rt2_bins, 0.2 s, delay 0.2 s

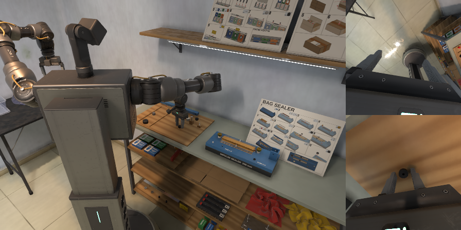R 423 -413 31, -1 0 -100, 75 66 0, 38. L 534 381 358, 0 0 -100, 0 -100 0, 110. Base. Camera -819 -331 864, 86 -2 -52, -3 -100 -1

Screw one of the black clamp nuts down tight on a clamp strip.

0 128 128 129 128 128 128 214 128 128 128 128 128 128 0 128 128 128
